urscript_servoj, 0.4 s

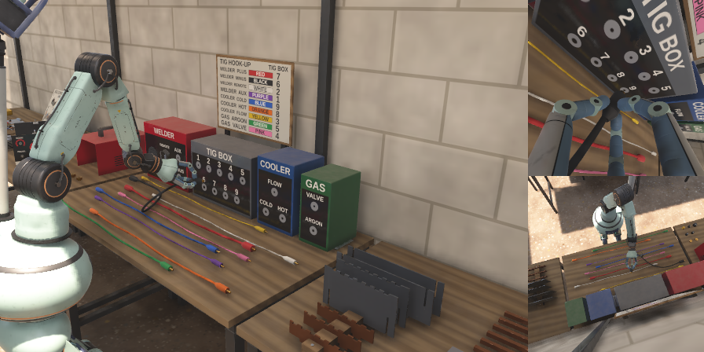R joints -16 26 129 42 -48 46, 544 38 151, 83 -26 -49, -4 -91 42, 17, tips 0 -19 144, 10 6 142, -17 10 145. Torso joints 276. Base. Camera -529 -1393 782, 68 66 -33, 70 -71 1
servoj([-0.2827, 0.4513, 2.2600, 0.7363, -0.8458, 0.8018])
rq_move(224)
set_thumb([0.000, -0.019, 0.144])
set_index([0.010, 0.006, 0.142])
set_middle([-0.017, 0.010, 0.145])
set_torso([0.276])
set_base([0.000, 0.000, 0.0000])

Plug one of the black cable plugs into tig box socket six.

servoj([-0.2664, 0.6629, 2.2263, 0.2427, -1.0397, 1.0173])
rq_move(250)
set_thumb([-0.001, 0.009, 0.127])
set_index([-0.003, -0.003, 0.133])
set_middle([0.013, -0.018, 0.115])
